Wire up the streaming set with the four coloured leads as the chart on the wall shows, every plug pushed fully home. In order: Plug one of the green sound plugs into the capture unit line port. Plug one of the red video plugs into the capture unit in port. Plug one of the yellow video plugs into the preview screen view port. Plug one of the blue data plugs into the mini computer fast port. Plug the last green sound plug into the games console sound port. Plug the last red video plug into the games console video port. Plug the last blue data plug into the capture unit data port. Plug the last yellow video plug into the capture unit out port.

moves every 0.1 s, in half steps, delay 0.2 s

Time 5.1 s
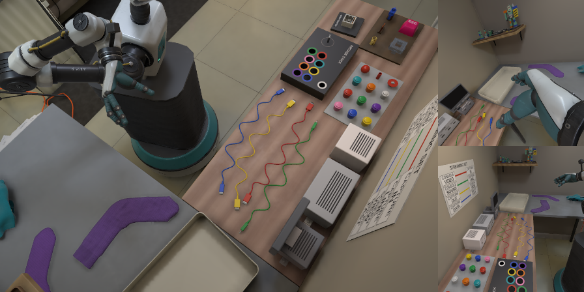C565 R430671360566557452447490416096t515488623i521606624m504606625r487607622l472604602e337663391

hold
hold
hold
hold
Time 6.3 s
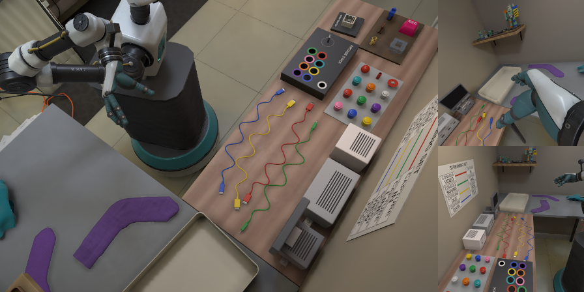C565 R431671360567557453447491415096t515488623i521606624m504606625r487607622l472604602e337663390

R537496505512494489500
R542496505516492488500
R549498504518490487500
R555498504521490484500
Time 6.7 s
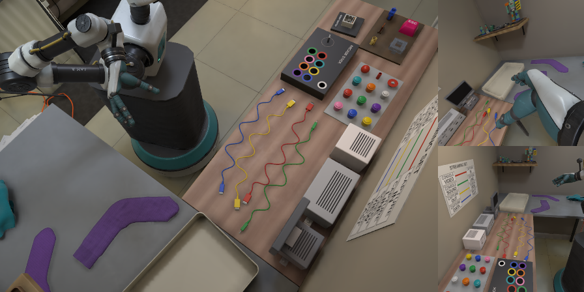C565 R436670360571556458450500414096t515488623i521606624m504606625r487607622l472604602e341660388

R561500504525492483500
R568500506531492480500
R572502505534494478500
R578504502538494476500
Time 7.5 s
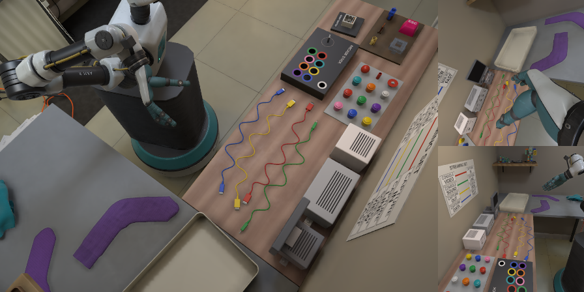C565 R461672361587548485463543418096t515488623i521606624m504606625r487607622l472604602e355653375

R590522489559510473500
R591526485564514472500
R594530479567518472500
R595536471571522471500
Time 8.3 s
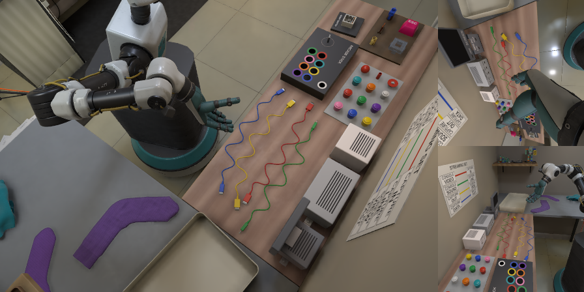C565 R498682354598518495481597486096t515488623i521606624m504606625r487607622l472604602e380657355

R575544419586548460500
R562534414584552459500
R548522413583556460500
R537510415578556461500
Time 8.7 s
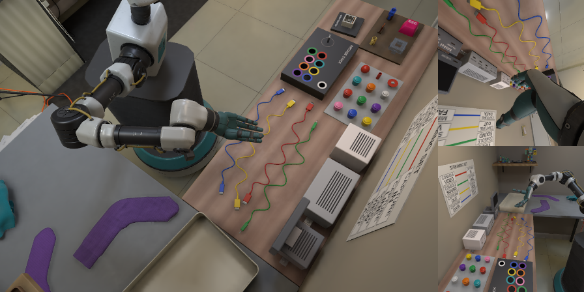C565 R517693337595502468515586549096t515488623i521606624m504606625r487607622l472604602e392670344

R528498424574556465500
R520490433567554469500
R514486444559550473500
R508488449554548476500
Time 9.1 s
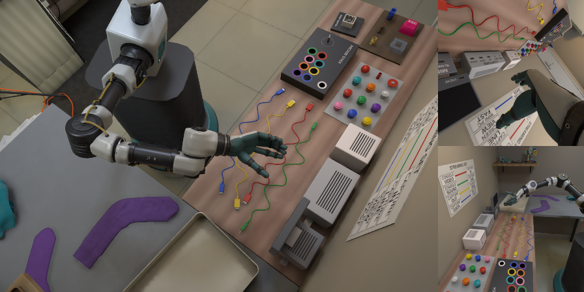C565 R524696319577506437555544571096t515488623i521606624m504606625r487607622l472604602e397673342

R504492456549548480500
R499496460546548483500
R493504463545548487500
R489510464542546487500
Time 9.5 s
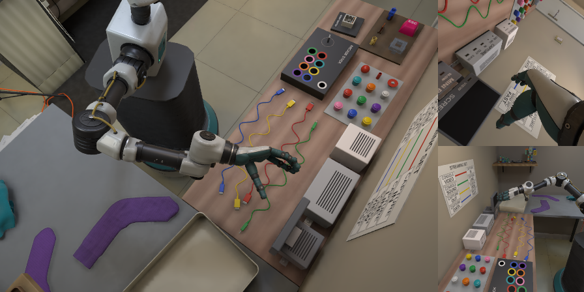C565 R525696307555523420581509558096t515488623i521606624m504606625r487607622l472604602e402668344

R485518468539546489500
R480526469536548492500
R477530472534548496500
R473534476533548497500
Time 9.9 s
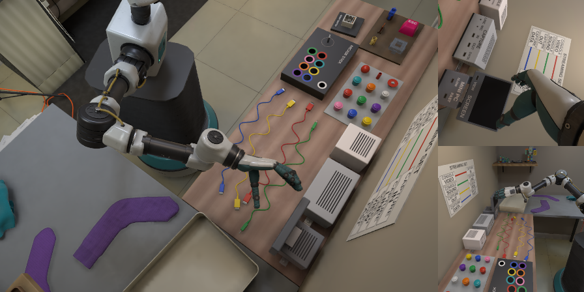C565 R523699300534541415594491534096t515488623i521606624m504606625r487607622l472604602e406665345

R468536480528546499500
R465538486524544500500
R464538490523544501500
R463538495521542502500
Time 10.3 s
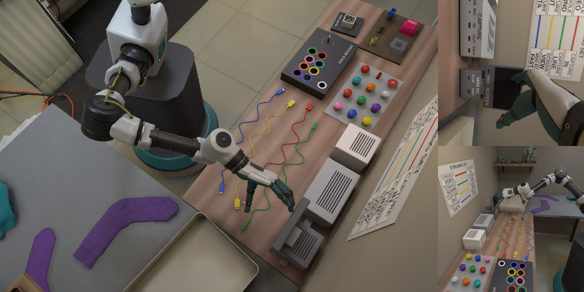C565 R516708295506560420599485496096t515488623i521606624m504606625r487607622l472604602e412660348

R462534499520538504500
R462534502517536504500
R463530504514534504500
R466528507511530506500
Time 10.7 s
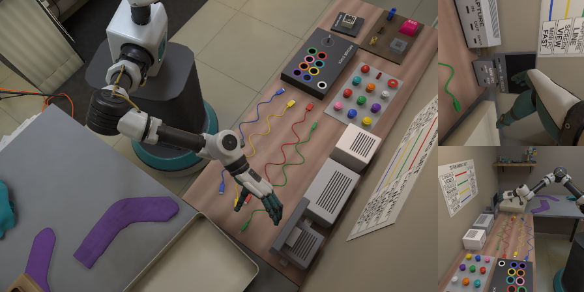C565 R509716293487570430595488470096t515488623i521606624m504606625r487607622l472604602e416658350

R468524507511526506500
R470520508508524506500
R474514507507520505500
R478512509506516503500
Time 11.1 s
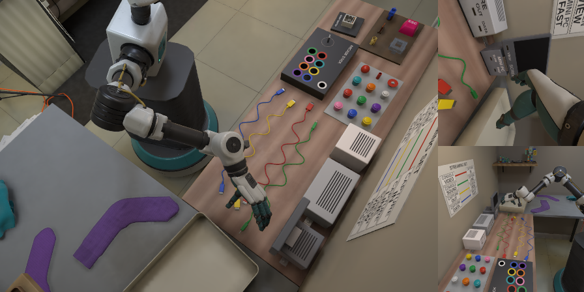C565 R501723295469575442586495449096t515488623i521606624m504606625r487607622l472604602e420656353

R483508508504512502500
R487504506503510503500
R491500505
hold
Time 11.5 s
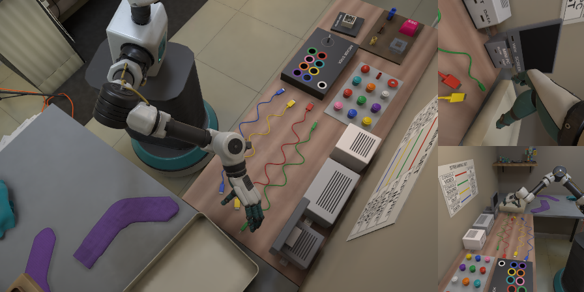C565 R497726296462577448580499440096t515488623i521606624m504606625r487607622l472604602e422655353

hold
R499496501
hold
hold
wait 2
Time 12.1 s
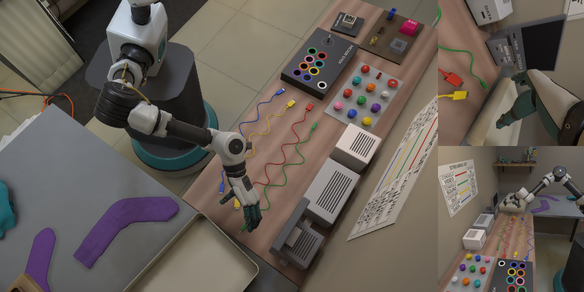C565 R497727296460577449579500439096t515488623i521606624m504606625r487607622l472604602e422655354

R498492504
R497490506
hold
hold
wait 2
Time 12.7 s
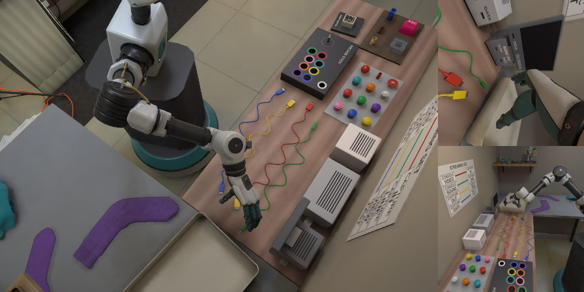C565 R497726296461577449579500439096t515488623i521606624m504606625r487607622l472604602e422655354

Ri499500500m500493500r500499500
Ri497500500m500467494r500480501l501492504
Ri495500500m501445473r501448487l503463506
Ri495500500m502450457r502438457l507439486
Rm502474462r502460447l506448460
Rl504475456
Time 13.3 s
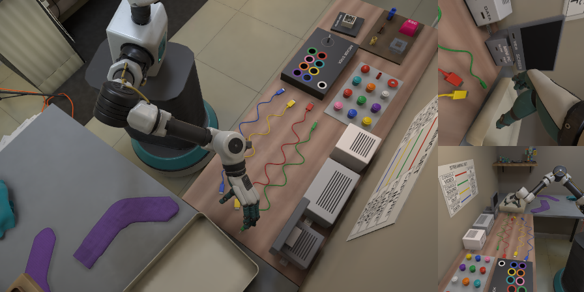C565 R497726296460577449579500439079t515488623i517605624m505559608r488566616l474578609e422655354

Rm500498493r501499488l500497475
Rm500499494r500500498l501500492
Rr500500498l501500498
Rr500500498l500500498
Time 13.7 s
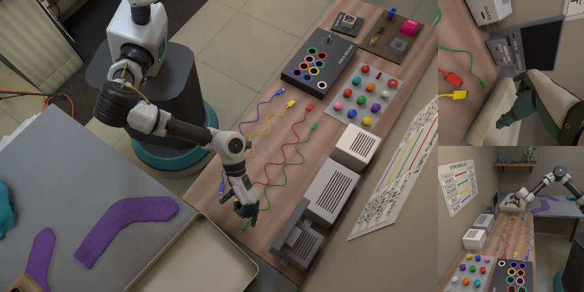C565 R497726296460577449579500439072t515488623i515605624m506544578r490540569l478539564e422655354

Rr500500498l500500498
Rr500500498l500500498
Rl500500498
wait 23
R496494498
R492490491
R488486484
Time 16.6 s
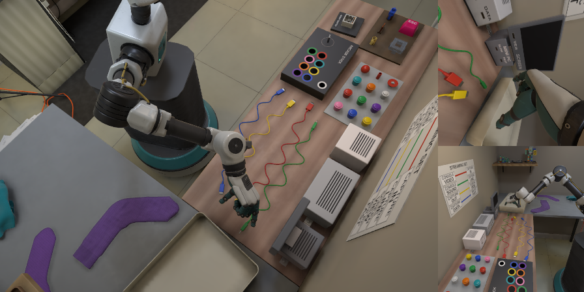C565 R497726296460577449579500439072t515488623i515605624m506543574r490540566l478539560e422655354

R489488488
R493492495
hold
hold
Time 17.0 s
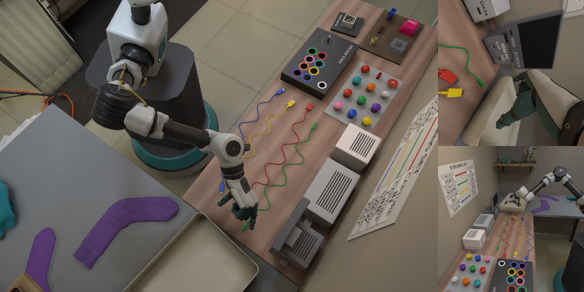C565 R495725294460577449579500439072t515488623i515605624m506543574r490540566l478539560e420656352

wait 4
R497486503e504494502
R497472503e504478504
R497456503500500497500e504462507
R496448504e507450510
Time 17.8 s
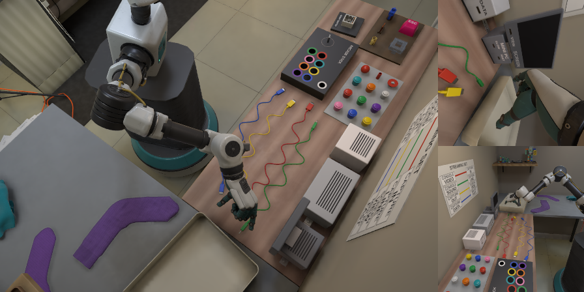C565 R495724294460577449579500439072t515488623i515605624m506543574r490540566l478539560e420656353

R496440504e509442513
R497432503e509438516
R499440501e511444515
R499448501e511450512
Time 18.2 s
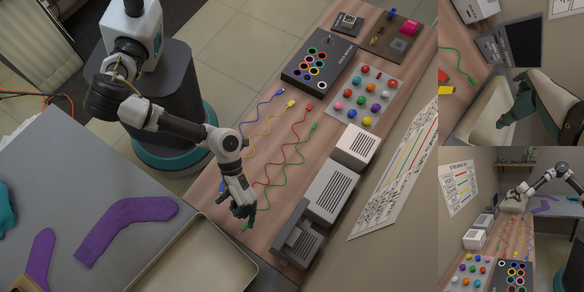C565 R494715294461577449579499438072t515488623i515605624m506543574r490540566l478539560e419646355

R500454503e512452510
R500450503e509452510
R498454504e511456509
R497454503e508456509
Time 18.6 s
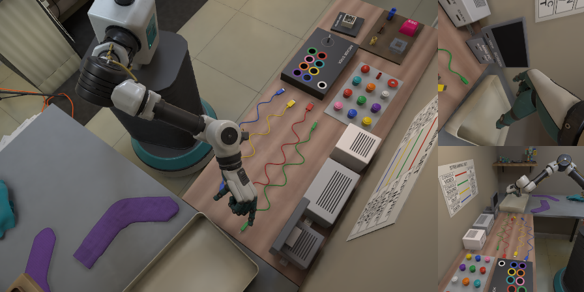C565 R494703294461577449579499439072t515488623i515605624m506543574r490540566l478539560e421632358

R499452501e510456507
R499450501e510456510
R500452503e511458509
R500454503e510458507
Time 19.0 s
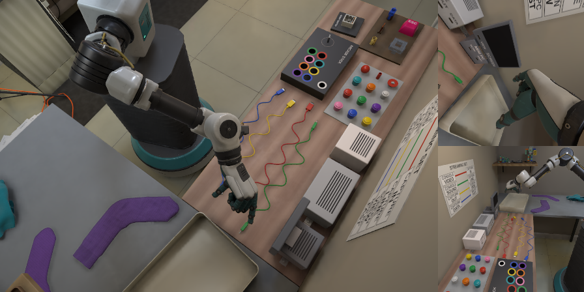C565 R494694294461577449579499439072t515488623i515605624m506543574r490540566l478539560e422623360

R500452503e510456507
R500450503e510456507
R498450504499500501500e508456509
R500452503e510460507
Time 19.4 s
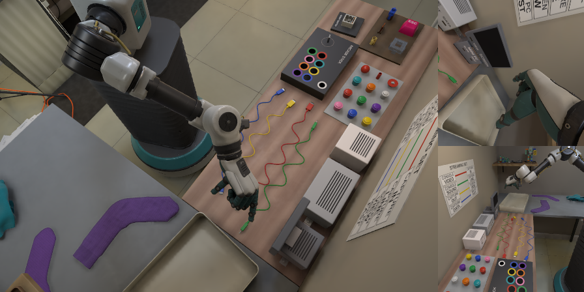C565 R495687294461577449579499439072t515488623i515605624m506543574r490540566l478539560e423616362

R500462503e510466505
R500474503e510474502
hold
R499496501500500500500
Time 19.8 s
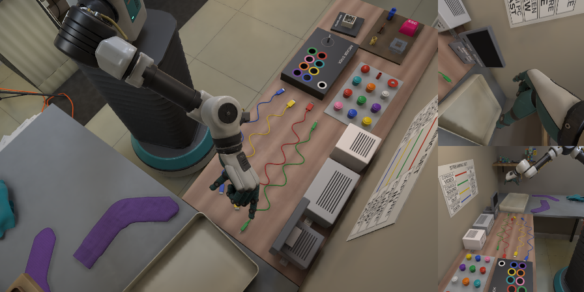C565 R495678294460576449579500438072t515488623i515605624m506543574r490540566l478539560e425606364

hold
R499492501
hold
hold
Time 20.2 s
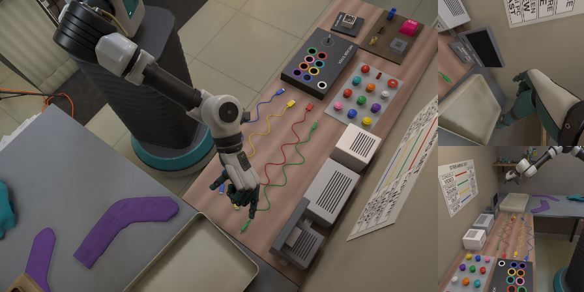C565 R495678294460576449579500438072t515488623i515605624m506543574r490540566l478539560e426606364

hold
hold
hold
hold
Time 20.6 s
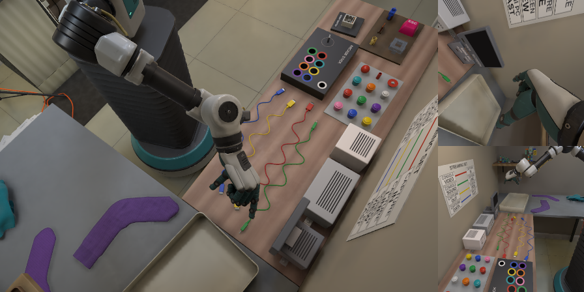C565 R495677294460577449579500438072t515488623i515605624m506543574r490540566l478539560e426605364

R496494501
R489492497
R479492489499502501500
R472492482
R467492476499502501500
R460490472499502501500
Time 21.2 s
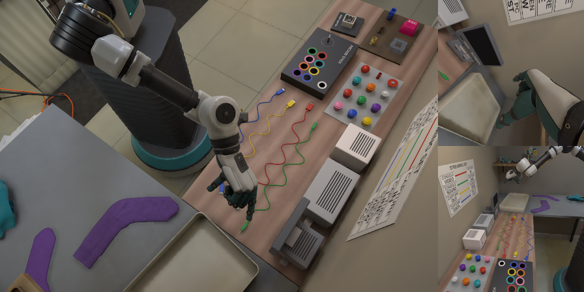C565 R492677291460576449578500438072t515488623i515605624m506543574r490540566l478539560e423606362

R451490469497502503500
R445494464497502503500
R440496463497502506500
R433500461
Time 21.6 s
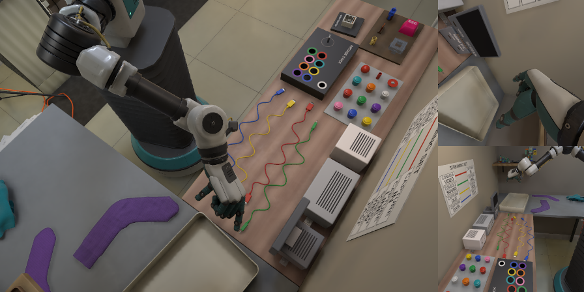C565 R483676285458575449578500437072t515488623i515605624m506543574r490540566l478539560e415608357

R432502463498502504500
R428510464497502503500
R429514468497502503500
R429522471498502504500
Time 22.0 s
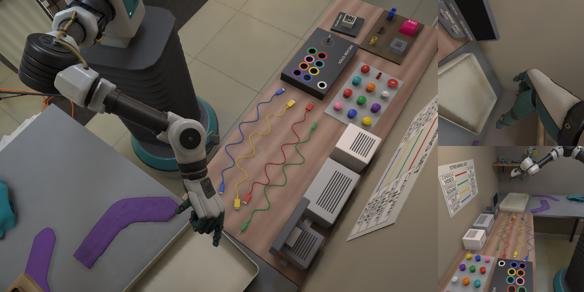C565 R470677277455573448577502436072t515488623i515605624m506543574r490540566l478539560e402614350

R430526475
R433532481498502504500
R440538485
R445544491500500503500
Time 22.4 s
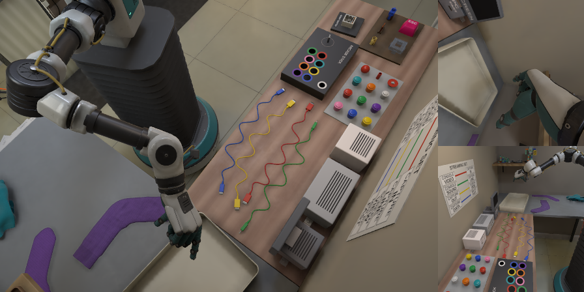C565 R457683271453572448576503435072t515488623i515605624m506543574r490540566l478539560e388626344

R452548499
R459550506
R468552513499498501500
R477554519
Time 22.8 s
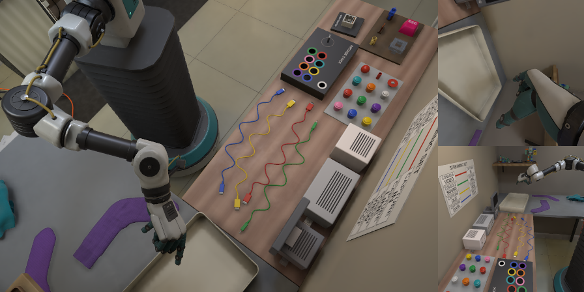C565 R448691270452571449576504435072t515488623i515605624m506543574r490540566l478539560e379639341

R485552525500498500500
R495550530
R503548535501498499500e497592517
R509542538501498499500e504592521
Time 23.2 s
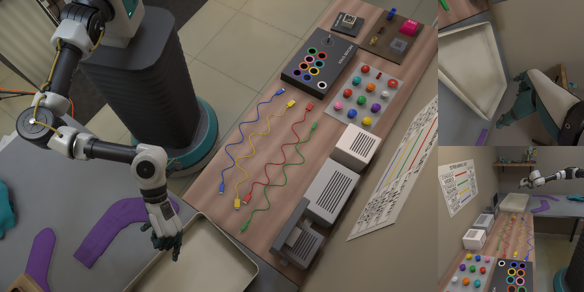C565 R445704274453572448577504436072t515488623i515605624m506543574r490540566l478539560e373665342

R517540544502498496500
R521536546
R525530547500498497500
R530526549502498496500
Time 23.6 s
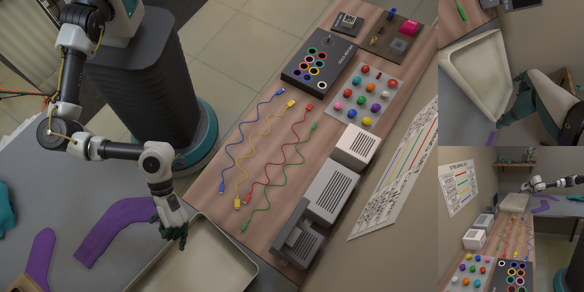C565 R447712281455573448578503437072t515488623i515605624m506543574r490540566l478539560e374682347

R531520548
R530516546502500496500
R531510545
R530506543502500496500
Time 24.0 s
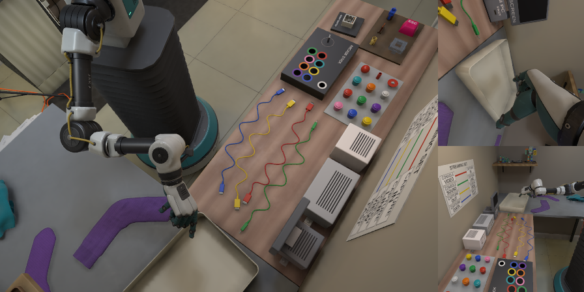C565 R453717289457574448578502438072t515488623i515605624m506543574r490540566l478539560e379694353

R527506540
R523502536500500497500
R520500533500498497500
R518498527
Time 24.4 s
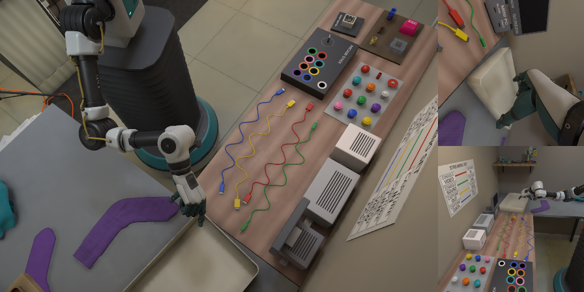C565 R459719298459576449578501438072t515488623i515605624m506543574r490540566l478539560e388706361

R512498522501500499500
R509496516
R505496511
hold
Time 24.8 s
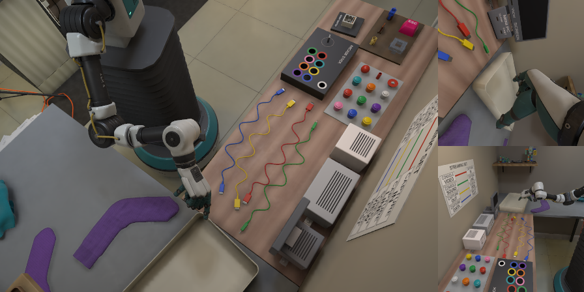C565 R462720302460576449579500438072t515488623i515605624m506543574r490540566l478539560e392710364

hold
hold
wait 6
Rt500510501i500484501
Rt500512501i500482498
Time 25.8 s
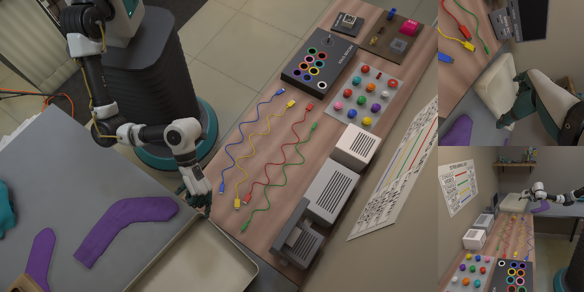C565 R462720302460576449579500438072t515488623i515605624m506543574r490540566l478539560e392710365

Rt500513501i500486495
Rt500510496i501487483
Rt500511490i501489486
Rt500512483i501490490
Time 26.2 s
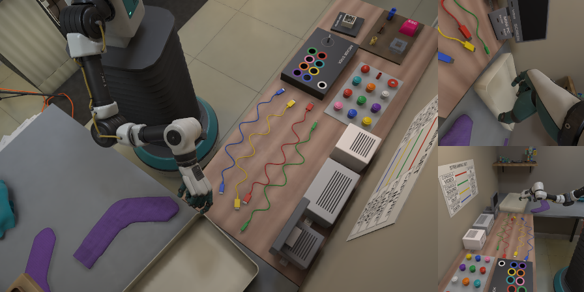C565 R462720302460576449579500438048t515501624i515586620m506543574r490540566l478539560e392710365

Rt501510486i501491498
Rt501511492i501489500
Rt501511497i501495500
Rt501510499
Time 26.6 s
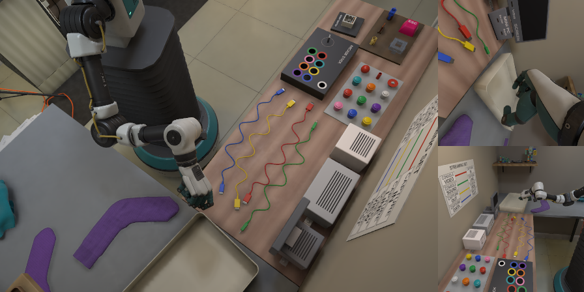C565 R462720302460576449579500438023t516518607i517569608m506543574r490540566l478539560e392710365

Rt500502499i501496498m500500499r500500499l501500499
Rt500497500i500498500m500501500r500501500
Rt500501500
Rm500500501r500500501
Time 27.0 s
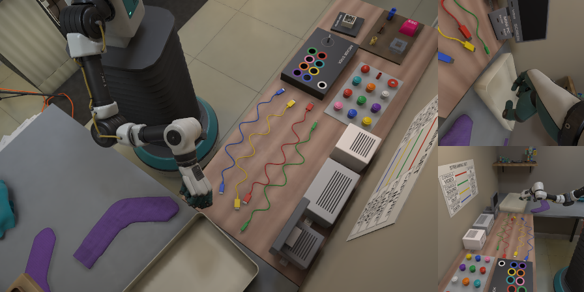C565 R462720302460576449579500438015t517524606i518565607m506543574r490540565l479539559e392710365

Rt501504500
Rt501504499i501495498m500500499r500500499
Rt500502500i500499500m500501500r500500499
Ri500501500m500500501r500500501
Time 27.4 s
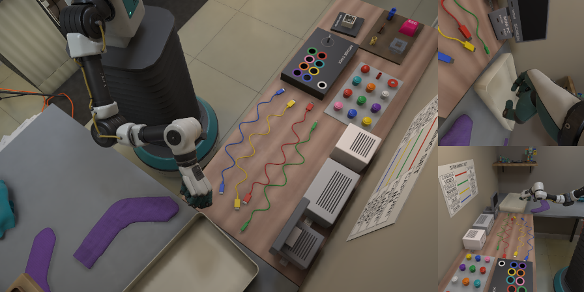C565 R462720302460576449579500438011t518528606i518564608m506543574r490540566l479539559e392710365

Rm500500501r500500501l500500501
hold
hold
B503498501
B511491504
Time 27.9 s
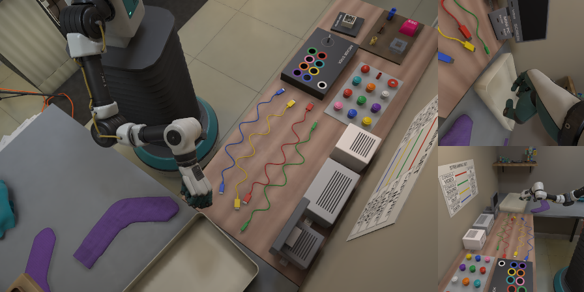C565 R462720302460576449579500438011t517529606i518565608m506544575r490540566l479539560e392710365

B522482508
B530476512
B531476512
B524482509
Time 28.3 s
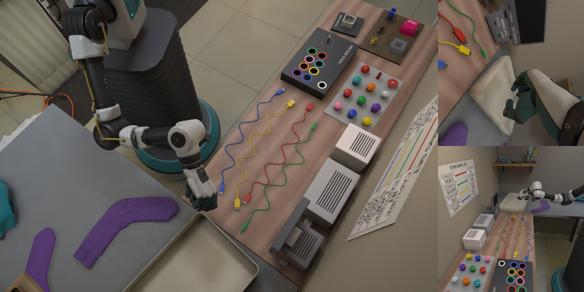C565 R471719296461576448580500440011t517529606i518565608m506544575r490540566l479539560e400710357

B512491504
hold
hold
hold
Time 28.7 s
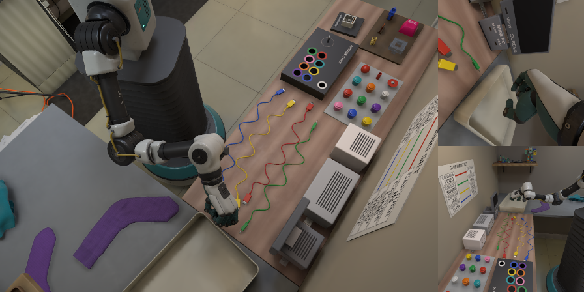C565 R480721290461577448581501441011t517529606i518565608m506544575r490540566l479539560e407710351

hold
hold
hold
R500496503
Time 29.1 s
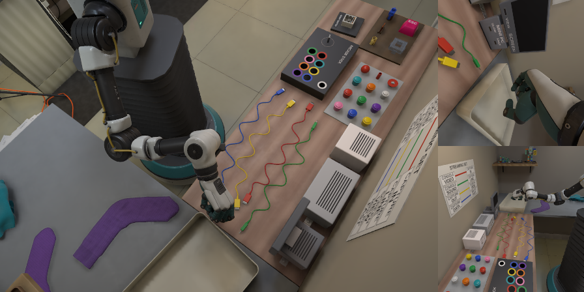C565 R479720291462576448581500441011t517529606i518565608m506544575r490540566l479539560e407710351

hold
hold
hold
R510508502
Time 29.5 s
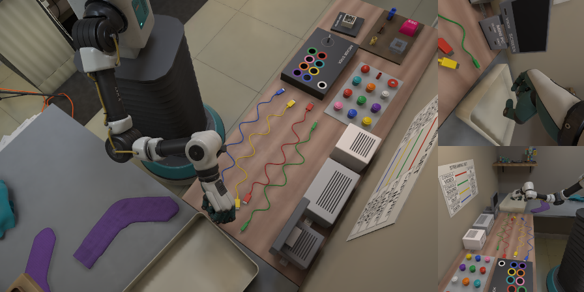C565 R479719291462576448581500441011t517529606i518565608m506544575r490540566l479539560e407710351

R524520503
R545534503500502500500
R564544503499504498500
R581556504499504498500
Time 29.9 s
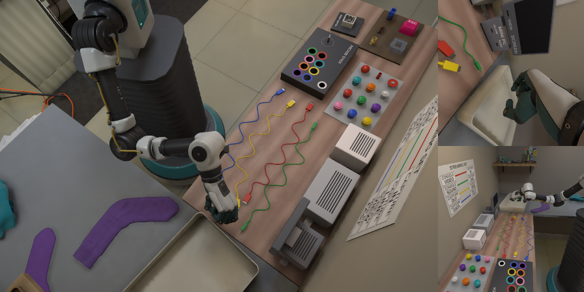C565 R482722291462577448581500441011t517529606i518565608m506544575r490540566l479539560e409712353

R585562506500504500500
R571568505500502500500
R549570505
R527558503499500498500
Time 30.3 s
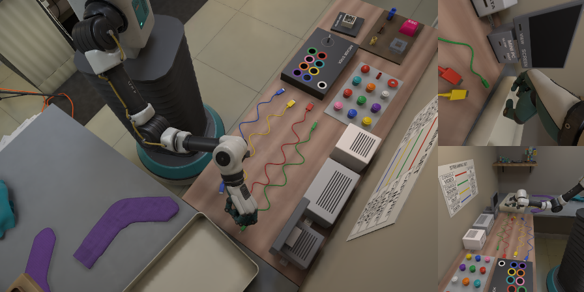C565 R498736292460577450579501438011t517529606i518565608m506544575r490540566l479539560e431716367

R515540502
R507518502
hold
hold
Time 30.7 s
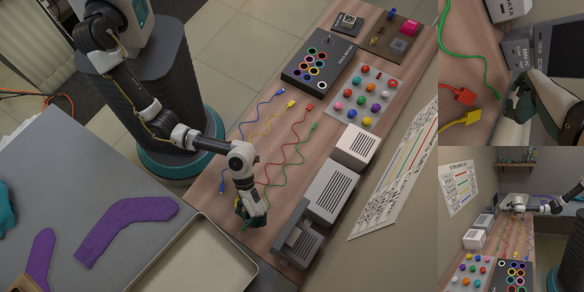C565 R503745292460577450579500438011t517529606i518565608m506544575r490540566l479539560e434717370

hold
R495506497500504500500
R492516491500506500500
R489526488500508500500
R488528489499506498500
